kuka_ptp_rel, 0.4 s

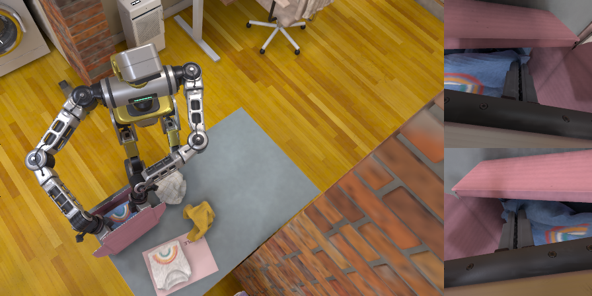R joints 70 51 -76 77 98 -63 -95, 557 -245 50, 22 44 -87, -86 -33 -38, 2. L joints 78 -7 -92 67 54 -69 8, 527 -140 51, 46 -17 -87, 86 34 38, 2. Torso joints 429. Base. Camera 921 -38 1546, -37 21 -90, 32 94 8

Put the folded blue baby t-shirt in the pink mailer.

R: PTP_REL {A1 -0.71, A2 0.04, A3 0.01, A4 -0.14, A5 -0.09, A6 0.57, A7 -0.41}
R: GRIP(0.0)
L: PTP_REL {A1 -0.65, A2 -0.15, A3 -0.40, A4 0.25, A5 -0.69, A6 0.17, A7 0.71}
L: GRIP(0.0)
